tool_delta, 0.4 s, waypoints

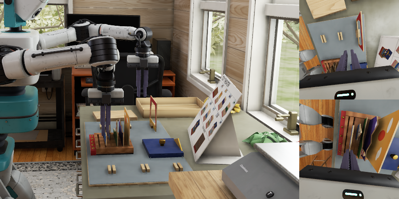R -155 500 1598, -1 100 1, 99 1 17, 3. L -24 407 1870, -1 100 0, 99 1 16, 14. Base. Camera 585, 1 22 97, 100 -3 0

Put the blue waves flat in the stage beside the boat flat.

R537502514500501500497 L559556515499500499500
